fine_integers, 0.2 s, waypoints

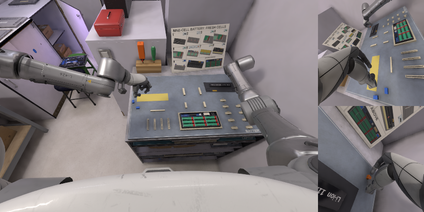R 772 -594 25, -7 -42 -91, 99 -11 -3, 10, tips 17 32 122, 18 70 124, 7 47 80, -11 43 71. L 544 67 146, 0 0 -100, -51 86 0, 10, tips 17 -32 122, 18 -69 124, 7 -47 80, -11 -43 71. Base. Camera 127 -4 661, 55 -2 -84, -4 -100 0
77210,-59423,2533,21014,18980,-4910,956,1669,3248,12228,1825,6954,12396,667,4693,7981,-1062,4333,7139,54433,6663,14632,-8312,30293,-62,991,1667,-3213,12195,1789,-6949,12377,697,-4699,7981,-1068,-4322,7127,0,0,0

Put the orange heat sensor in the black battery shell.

77184,-59511,2236,20999,18972,-4904,1000,1653,3251,12232,1800,6953,12408,663,4694,7982,-1065,4354,7087,54425,6698,14629,-8313,30298,-74,1016,1633,-3217,12186,1784,-6983,12409,692,-4713,8006,-1067,-4314,7168,-3,-1,-1
